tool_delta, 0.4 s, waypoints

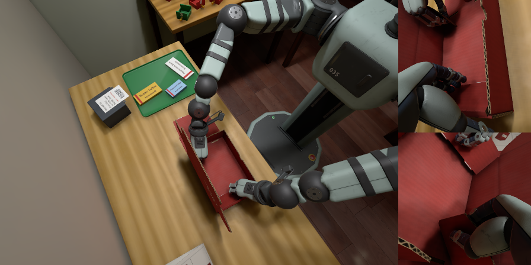R -17 724 216, -15 99 -1, 12 0 -99, 0, tips 16 35 102, 16 45 105, 3 40 102, -9 36 100. L 145 704 82, 19 97 -12, 90 -22 -38, 76, tips 12 3 105, 18 -84 106, 3 -86 105, -10 -85 102. Base. Camera 759, -2 92 39, 100 3 0

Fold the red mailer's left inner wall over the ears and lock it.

R504494524503502500500t503530481i500479488m501492496r500500500 L489498508502496523489t501492501i500503501m500502500r500504500 B500500500
